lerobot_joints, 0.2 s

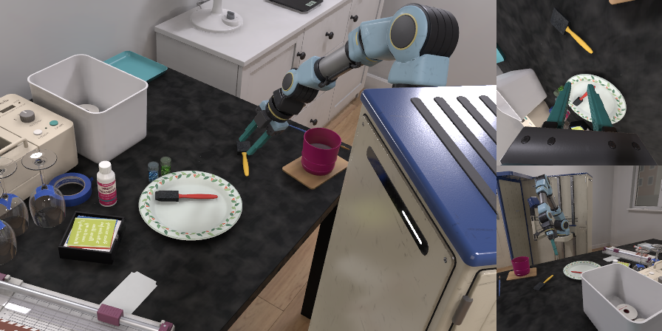R joints 112 24 40 121 11 18 -114, 335 -621 146, 39 -28 -88, -36 83 -43, 32. Torso joints 574. Camera 640 564 1032, -20 -76 -62, -98 19 8
{"j1.pos": 112.2, "j2.pos": 24.2, "j3.pos": 39.8, "j4.pos": 120.9, "j5.pos": 10.8, "j6.pos": 18.3, "j7.pos": -114.0, "grip.pos": 39, "t1.pos": 574.1}

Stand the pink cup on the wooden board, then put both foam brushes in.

{"j1.pos": 108.2, "j2.pos": 26.5, "j3.pos": 38.5, "j4.pos": 118.3, "j5.pos": 16.1, "j6.pos": 23.0, "j7.pos": -104.7, "grip.pos": 39, "t1.pos": 574.1}
